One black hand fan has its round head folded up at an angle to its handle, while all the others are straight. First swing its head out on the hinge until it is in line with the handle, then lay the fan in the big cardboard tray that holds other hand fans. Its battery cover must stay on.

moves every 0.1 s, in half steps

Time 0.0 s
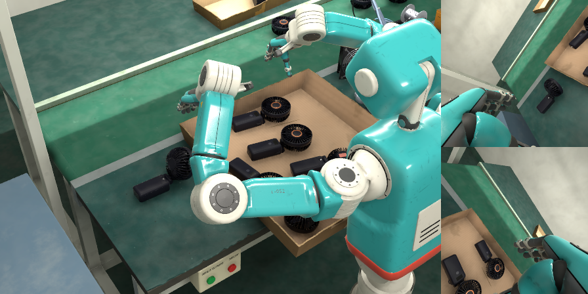C543 R531696530500600500443500582063t510492581i514569582m503570583r492570580l481569568e591680523 L490689475500600500557500418063t510508581i514431582m503430583r492430580l481431568e500685417

R504500499t500501500i500499500m500499500r500499500l500499500 L504498499t500499500i500501500m500501500r500501500l500501500
R501496503492502510500t500507502i500496501m500498500r500497500l500498501 L503518510507486505500t500493502i500504501m500502500r500503500l500502501
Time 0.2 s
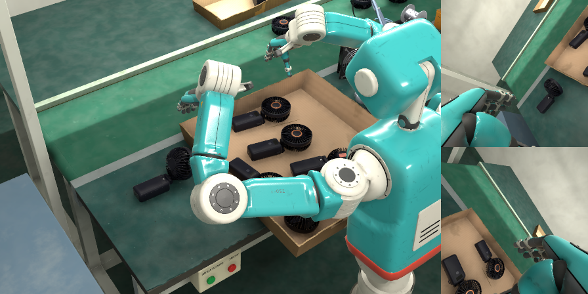C543 R531696530500600499443500582063t510493582i514568582m503569583r492569580l482568568e591680523 L490689475500600501558501419063t510507582i514432582m503431583r492430580l482432568e500685417

R497490509479504522500t501528502i500485503m500491500 L501548528521466512500t501472502i500515503m500509500
R495484513470506530500t500501500i500499500m500498500l500498501 L501570540531454515500t500499500i500501500m500502500l500502501
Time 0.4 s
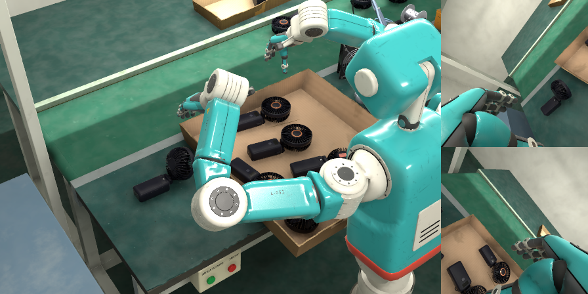C543 R530695531490599490444502583045t510508584i514560584m503564583r492567580l481567568e592681524 L489695479494599509569511429044t510492584i514440584m503436583r492433580l481433568e500687416

R495484515467506533500l500499501 L502574543533450516500l500501501
R493486514467506533500t500487498 L502574543533450516500
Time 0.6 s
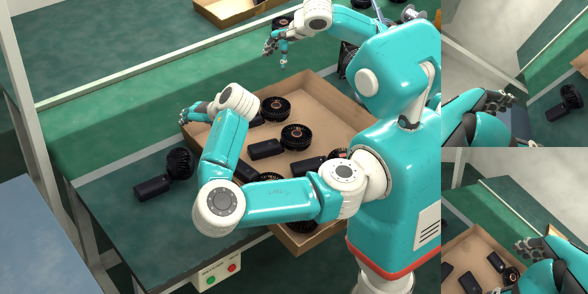C543 R529693532478595479446506584057t510499583i514565583m503566583r492567580l481566569e594683525 L489703484486597519580522445057t510501583i514435583m503434583r492433580l481434569e499689416

R493488514467508533500t500494499l500501500 L502574543533450516500t500506499l500499500
R493486514467508533500 L502576543533448516500
